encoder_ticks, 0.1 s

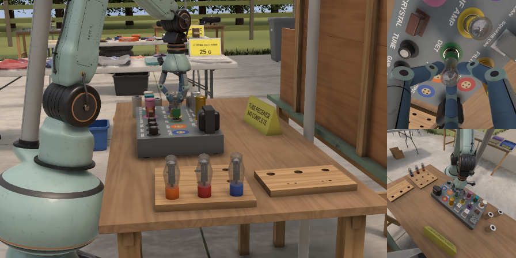R joints -17 -2 115 -4 57 41, 348 103 145, -2 0 -100, 92 -39 -2, 21, tips 0 -20 145, 15 9 145, -16 9 145. Torso joints 148. Base. Camera -421 -1279 459, 50 83 -26, 85 -52 -2
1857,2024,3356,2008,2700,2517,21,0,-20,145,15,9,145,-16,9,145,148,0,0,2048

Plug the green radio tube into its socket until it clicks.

1860,2029,3360,2010,2694,2513,6,0,-10,141,3,1,138,-3,1,138,148,0,0,2048
